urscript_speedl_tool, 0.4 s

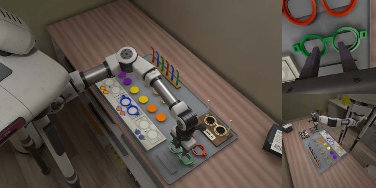R 164 1087 600, 0 100 0, 56 0 -83, 35. Base. Camera 1134, -1 76 65, 100 1 0

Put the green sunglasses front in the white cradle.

speedl(in_tool([0.002, 0.002, 0.030, 0.00, 0.00, 0.00]), a=5)
rq_move(174)
set_base([0.000, 0.000, 0.000])
